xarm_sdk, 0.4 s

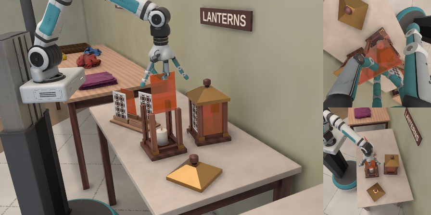R 589 -119 360, -3 8 -100, -40 91 9, 1, tips 0 -8 133, 100 -32 140, 6 7 134, -5 7 133, -95 -31 143. Base. Camera 663 -1412 730, -6 93 -36, 100 4 -7
arm.set_servo_cartesian([588.9, -119.4, 360.1, 174.9, 0.5, -156.3])
arm.set_gripper_position(7)
arm.move_thumb(0.0, -7.7, 132.5)
arm.move_index(99.7, -32.3, 140.2)
arm.move_middle(5.8, 7.1, 133.8)
arm.move_ring(-5.4, 7.2, 133.5)
arm.move_little(-94.5, -31.1, 143.4)
base.move(0.0, 0.0, 0.0)

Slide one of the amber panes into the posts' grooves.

arm.set_servo_cartesian([588.3, -119.3, 352.2, 174.9, 0.5, -156.3])
arm.set_gripper_position(0)
arm.move_thumb(0.0, 3.5, 123.5)
arm.move_index(100.2, -32.4, 140.1)
arm.move_middle(-3.6, -4.1, 120.4)
arm.move_ring(5.5, -7.7, 116.5)
arm.move_little(-98.9, -32.5, 140.5)
